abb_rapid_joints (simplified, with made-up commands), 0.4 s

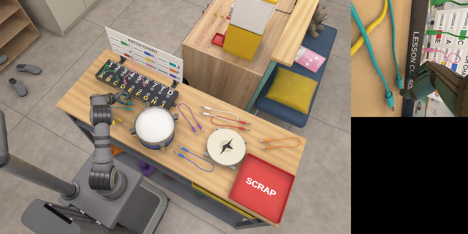R joints -25 51 24 94 -95 64 74, 510 217 27, 22 -68 -71, 95 31 0, 13, tips 12 22 105, 13 57 106, 5 37 63. Torso joints 581. Base. Camera 10 -379 1259, 39 22 -89, 48 -88 0
MoveAbsJ [-25.1,50.7,24.0,94.3,-95.1,63.8,73.6], v10, fine, tool0;
g_MoveTo 12.7;
Set_thumb [12.4,21.7,104.7];
Set_index [12.8,57.4,105.6];
Set_middle [5.5,36.6,62.7];
Set_torso [581.1];
Set_base [0.0,0.0,0.0];

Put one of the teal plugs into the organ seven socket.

MoveAbsJ [-25.8,53.2,23.0,93.6,-96.7,63.3,75.7], v50, fine, tool0;
g_MoveTo 12.3;
Set_thumb [12.3,21.5,104.7];
Set_index [12.4,57.2,105.5];
Set_middle [5.5,36.6,62.2];
Set_base [0.0,-0.1,0.0];
